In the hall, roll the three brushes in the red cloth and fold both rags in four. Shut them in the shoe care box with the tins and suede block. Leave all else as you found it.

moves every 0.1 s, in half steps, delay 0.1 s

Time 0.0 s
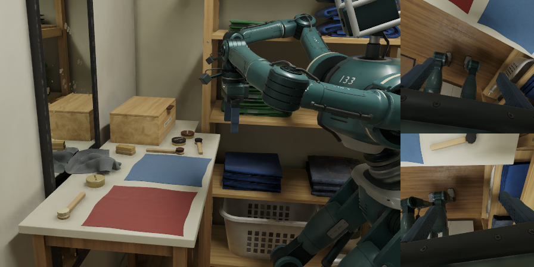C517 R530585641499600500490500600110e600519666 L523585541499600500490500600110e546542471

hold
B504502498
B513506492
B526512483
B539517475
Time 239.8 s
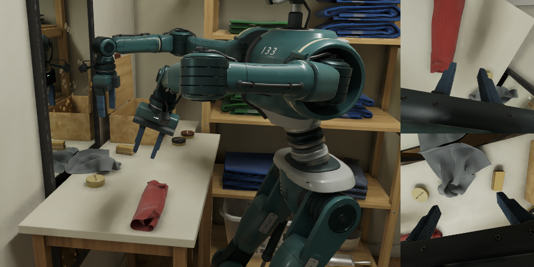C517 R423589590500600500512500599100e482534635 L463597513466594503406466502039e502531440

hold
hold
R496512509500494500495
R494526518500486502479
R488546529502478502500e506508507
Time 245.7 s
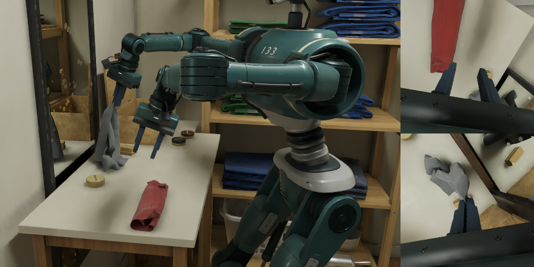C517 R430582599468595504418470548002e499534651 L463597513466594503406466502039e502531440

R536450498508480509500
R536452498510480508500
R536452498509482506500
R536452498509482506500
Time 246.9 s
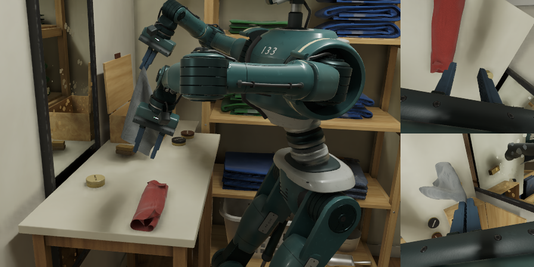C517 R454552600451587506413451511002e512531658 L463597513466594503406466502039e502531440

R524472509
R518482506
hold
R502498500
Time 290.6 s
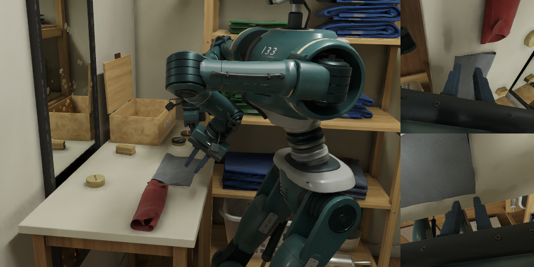C517 R499619599514599499514499599026e522541663 L495619542454586521418449526026e493534471

R500506498 L500506508484530491500
R500506500 L497506507484530491500e504468520
R500504500 L500506508482530492500
R502504500 L500506508482532492500
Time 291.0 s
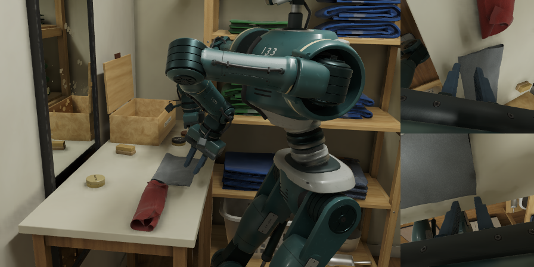C517 R499621599514599499514499599026e522542663 L494620543464591519423459550026e494527475

R502504498 L498504509484532491500
R502506498 L498506509484530491500e501490514
R500506500 L500506508484530491500e498508509
R500506500 L500506508484532491500e498510509
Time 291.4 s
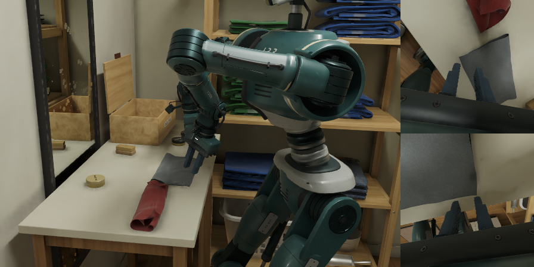C517 R499622598514599499514499599026e521542662 L494621545474595515435471570026e494525478

R500506498 L500506508484532491500e498514509
R502508498 L500508508486532491500e497524505
R502508500 L499510506488534492500e497524505
R502510498498500502500 L497512507491534494500
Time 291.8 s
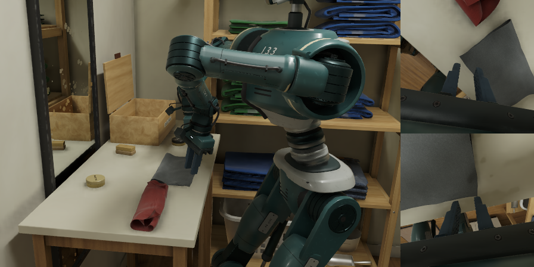C517 R499623598514599499514499599026e520542662 L494623547483598510452483586026e493529479

R500512498 L499512506492534493500
R502514498 L499512506492536491500
R502512498500500502500 L500512508492536491500e498522502
R502512498 L500512508492536491500e498536498
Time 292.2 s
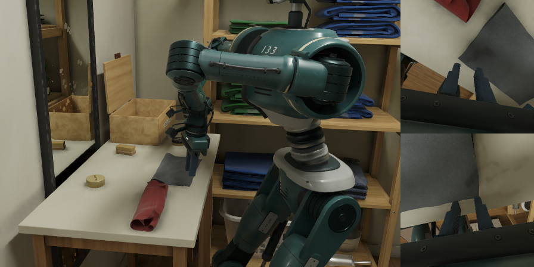C517 R499626598512599498514500599026e520543662 L494626548491599507475491596026e493532481

R502512500500500502500 L499512506492534493500e498530502
R500512498 L499512506492534493500
R500514498500500502500 L502514508492534493500
R502518498 L499518506494528493500e502532508
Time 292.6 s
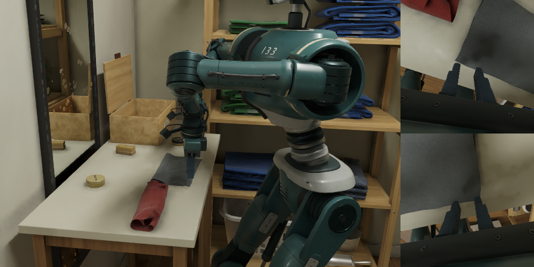C517 R499629597511599499514500599026e518544661 L494628550498600503499497600026e493537483

R502522500 L499522504495520495500e501542504
R500520500 L500522502497512497500e502538500
R500516500 L500518502e502520500
R500510500 L500510500
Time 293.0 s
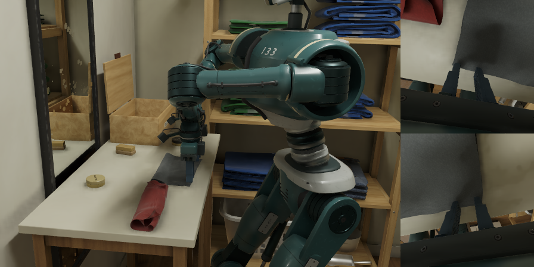C517 R500632597511599499514500599026e517545661 L494633550501600500509500600026e493544483

L500506500
hold
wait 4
R500498500
hold
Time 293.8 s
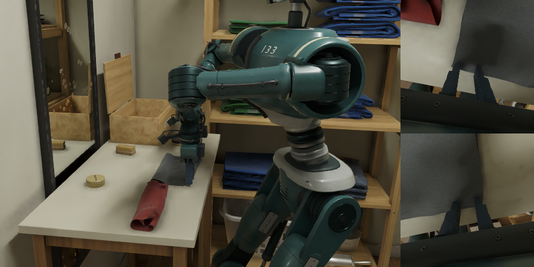C517 R500633597511599499514500599026e517545660 L494633550501600500509499600026e493545483

hold
hold
R500502500
R500504500 L500502500
R500504500 L500506500
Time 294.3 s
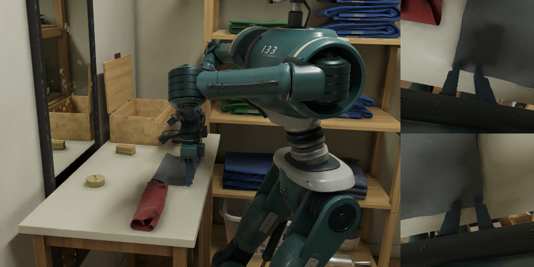C517 R500633597511599499514500599026e516545660 L494633550501600500509499600026e493545483

R500504500 L500506500
R500506500 L500506500
R500506500 L500504500
R500506500 L500506500
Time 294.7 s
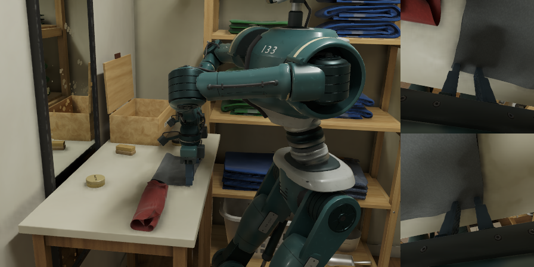C517 R500634597511599499514500599026e516545660 L494634550500600501509499600026e493545483

hold
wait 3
R500506500500500500497 L500506502500500500497
R500504498 L500504502
R502504498502502500496 L501504504500500500492
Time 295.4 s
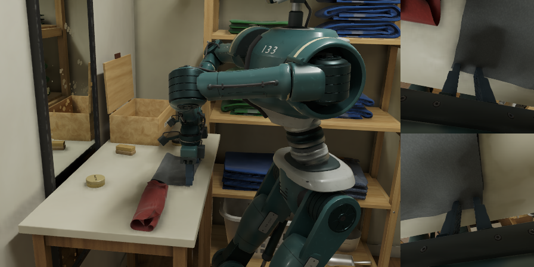C517 R500634597510599498514500599023e516545660 L494634551500600500509500600023e493545484

hold
R500504498500500500497 L501504504500500500497
hold
R500504498500500498497 L501504504500500498497
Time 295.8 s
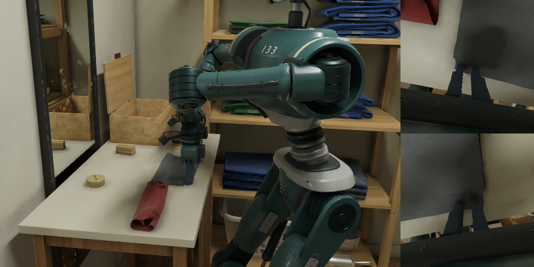C517 R499634596510600498515500599016e516546660 L494634551500600500509500600015e494546484

L501504504
R502504498502500500497 L501504504500500500497
R501506496 L501504504
R502504498500500500497 L501504504500500500497
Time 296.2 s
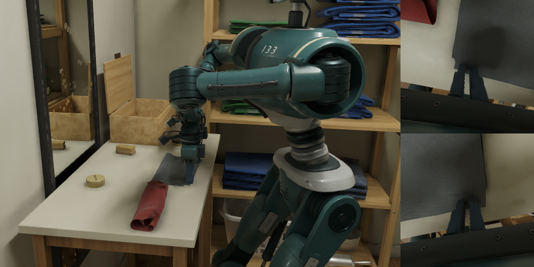C517 R499634596510600499515500599009e515546660 L494634552500600500509500600010e494546485

R500504498500500498500 L501506504
R500504498 L501504506502500500497
R500506498
R500506498500500500495 L501506504
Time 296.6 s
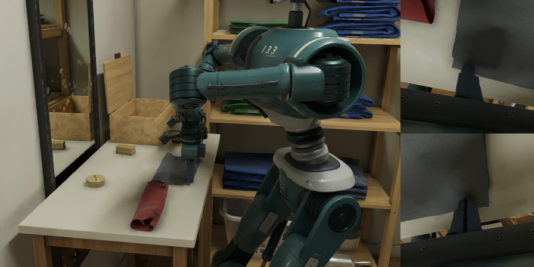C517 R499634595510599499515500599003e514546659 L494634552500600501509499600000e494546485

R502504498 L501506504500500498500
R502504498 L501504504
hold
R500506500
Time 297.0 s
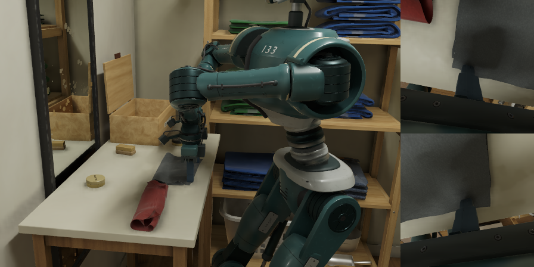C517 R499634594510599499515500599000e514547659 L494634553500600500509500600000e494546486

hold
L500506502
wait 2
R500500502500500500510 L500500502500502500508e500506498
R500496502502500500514 L500494502500502500514e500512492
R500492502502500502500 L500490502
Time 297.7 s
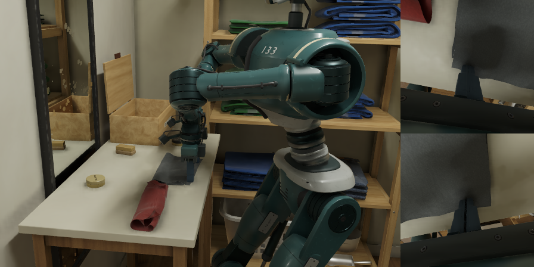C517 R499634595510600499515499599010e514547659 L494634553500600500510500600008e494547485

R500492500501500504513 L500490500500500500516
R503496503499500506500 L500496500
R501498504499500506510 L498498502500500500510
R501500504501502506500
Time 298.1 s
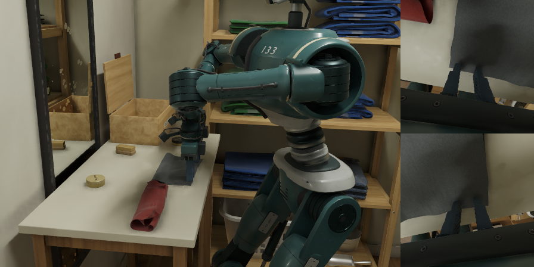C517 R499632595506600499515500599032e516546660 L494633553500600500510500600032e494547485

R501500504501502506510 L498500502500500500510
R503500505501502506500
R501502504501500506500 L498502502
R500506502501500504500 L500506500
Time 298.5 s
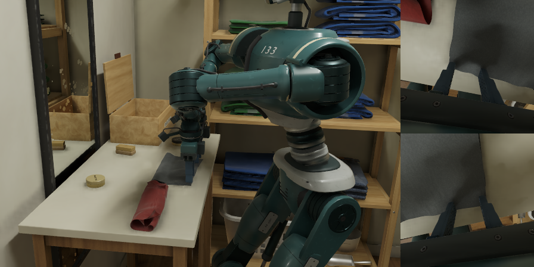C517 R500632596502600500516499599042e517545661 L493633554500600500510500600042e494547485

R500508500 L500510500
R500506500
hold
hold
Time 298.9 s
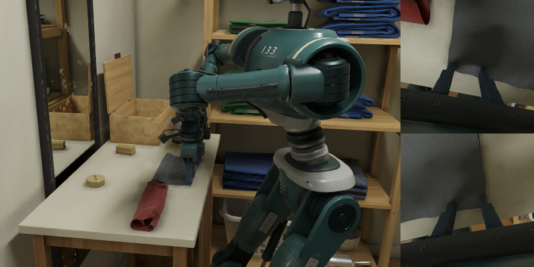C517 R500633596501600500516499599042e517546661 L493634554500600500510500600042e494548486

R500502500
R500504500 L500502500
R500506500 L500506500
R500506500 L500508500
R500506500 L500508500
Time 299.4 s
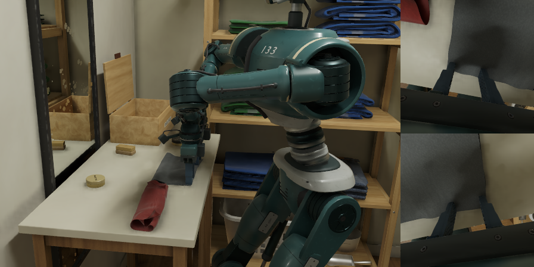C517 R500634596501600500516500599042e517546660 L493634554500600500510500600042e494548486

R500506500500500500500
hold
R500506502
L500506500
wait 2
R500506500502500500496 L500506500500500498496
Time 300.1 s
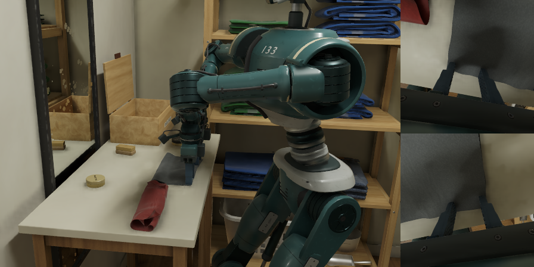C517 R500634596501600500516500599042e517546661 L493634554500600500510500600042e494548486

L500506502
R500506500502500500497 L501506504500500498494
R500506500
R500506500502500498496 L500506502500500500497
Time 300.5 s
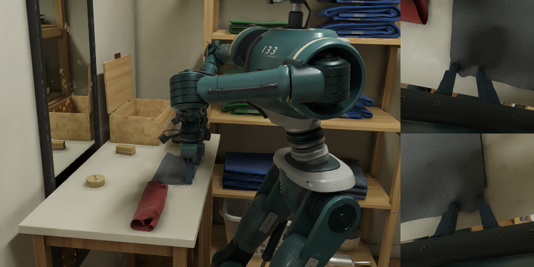C517 R500634596500600500516500599035e516546660 L493634554500600500510500600034e494548486

R500506498 L501506504
R500506498502500500497 L501506504500500500496
R500506498 L501506504
R500506498500500500496 L501506504500500498497
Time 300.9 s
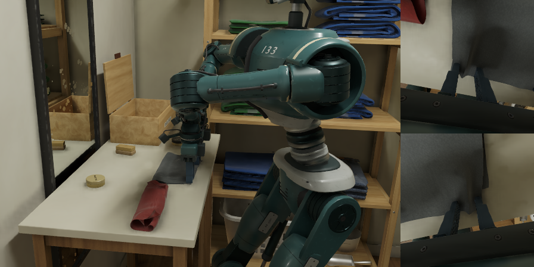C517 R500634595500600500516500599028e516547660 L494634555499600500510500600027e494548487

hold
R500506498502500498496 L501506504500500498496
L501506504
R500506498502500500497 L501506504500500500496
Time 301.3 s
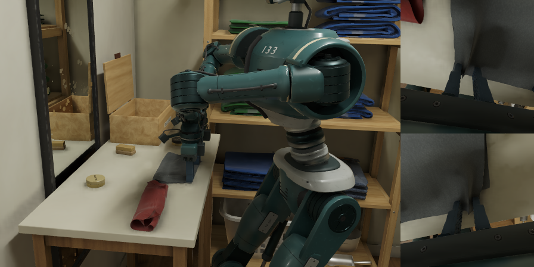C517 R500634594501600500516500599020e515547660 L494634556500600500510500600021e494549488

R500506498
R500506498500500500496 L500506502500500500497
L501508504
R500506500502502498497 L501506504500500498496
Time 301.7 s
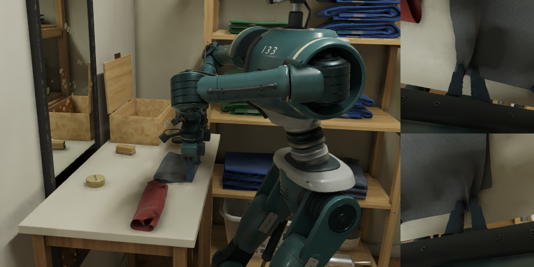C517 R499634593500600500516500599013e514547659 L494634556500600500510500599014e494549488

R500506498 L501506504
R500506498502500498497 L501508504500500498497
R500506498500500500500
R500506498500500500497 L501506504500500500497
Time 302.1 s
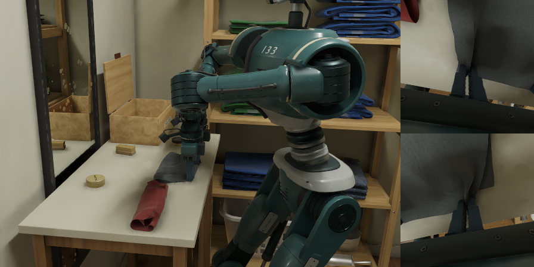C517 R499634593501600500516500599006e513548659 L494634557500600500510500599007e494549489

R500506498 L501506504
R499506496 L501506504
R499506496 L501506504
R499506496
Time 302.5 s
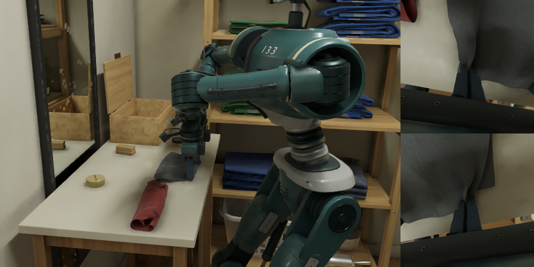C517 R499634592501600500516500599003e513549659 L494634558500600500510500599003e495549490

L502508502500500498490
hold
L502506502
R500504500
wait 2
R496498501500500498500 L500498500e500508492
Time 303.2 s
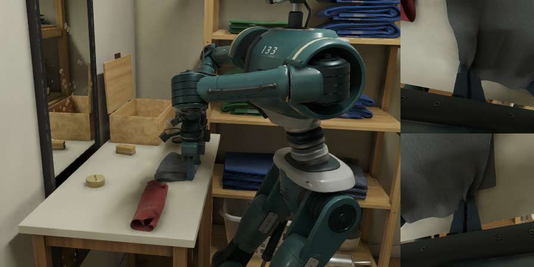C517 R499634592501600500516500599003e513549658 L494634558500600500510500599003e495549490

R494488501499500496500 L498490498e499510488
R489476504499500494500 L494476499500498498500e499508486
R487466505499500494500 L491466498500498498500e498496488
R482464504498500492500 L489462498500498498500
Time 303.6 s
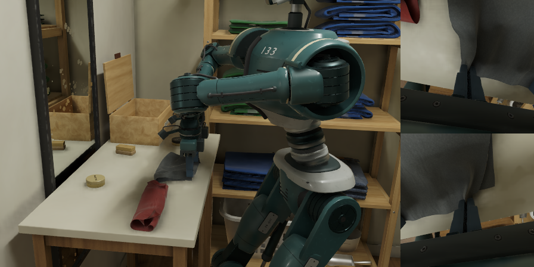C517 R497630593504600499516500599003e514547659 L493630558501600500510500600003e494550487

R480466504500500492500 L485464499
R477468505501500494500 L480468500500500498500
R473472506499500494500 L474472501
R470474504499500494500 L470474502500500498500
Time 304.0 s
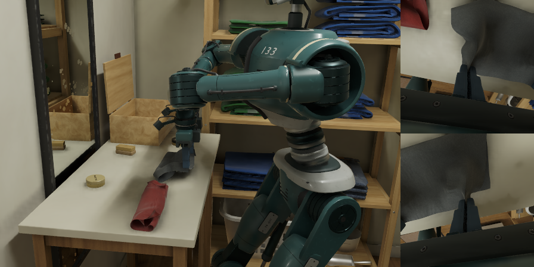C517 R493623593509600498516500599003e514545660 L489623558503600500509500600003e494547486

R470474504501500494500 L470474502
R470474504501500494500 L470474502500500498500
R470474504 L470474502
R468476505499500496500 L468476503500500498500
